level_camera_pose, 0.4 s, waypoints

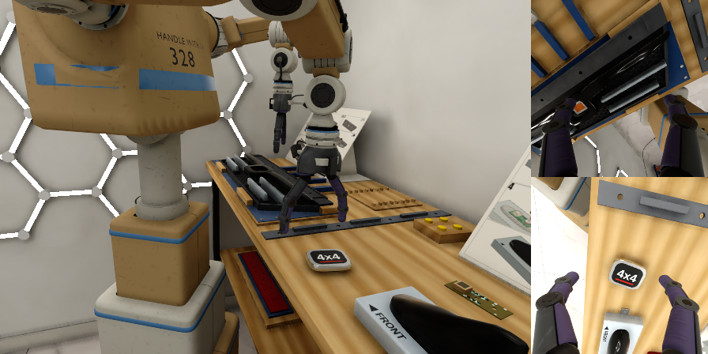R 104 241 551, 0 100 0, 89 0 46, 120, tips 0 -69 146, 0 68 147. L 50 157 921, 0 100 0, -19 0 -98, 126, tips 0 75 146, 0 -74 147. Base. Camera 328, 1 27 96, 100 -3 0
R526560388500600500589500546120t500500500i500500500 L512539480500600500481500402126t500500500i500500500 B500500500

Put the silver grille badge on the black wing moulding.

R532562384500600500597500523092t500511502i500487502
